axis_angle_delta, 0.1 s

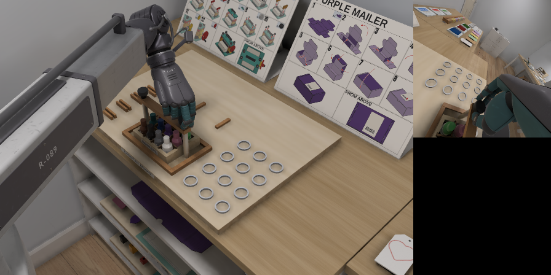R 531 372 148, 1 1 -100, 5 -100 -1, 23, tips 16 27 122, 23 66 123, 5 65 122, -8 29 64, -17 31 56. Base. Camera 232 -449 868, 30 68 -67, 91 -42 -3

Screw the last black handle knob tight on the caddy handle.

position: 0.0 0.0 0.0; rotation: -0.03 -0.02 1.00 24.2; gripper: 2.7; thumb: -0.1 -0.3 0.0; index: 0.0 0.3 -0.1; middle: 0.0 0.4 0.0; ring: 0.1 0.0 0.0; little: 0.0 0.0 0.1
base: 0.0 0.0 0.0
